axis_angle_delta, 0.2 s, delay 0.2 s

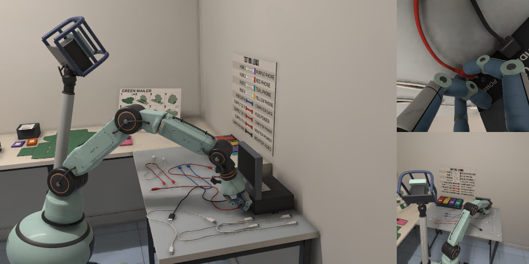R 608 -252 18, 32 3 -95, 94 9 32, 19, tips 0 28 101, 12 3 134, -12 2 134. Base. Camera 171 -1407 710, 22 93 -30, 97 -24 -2

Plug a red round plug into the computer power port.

position: 1.3 -0.1 0.1; rotation: -0.04 -1.00 0.02 1.0; gripper: 0.4; thumb: 0.0 0.0 -0.1; index: -1.1 -0.1 -0.6; middle: 1.1 -0.1 -0.6
base: 0.0 0.0 0.0
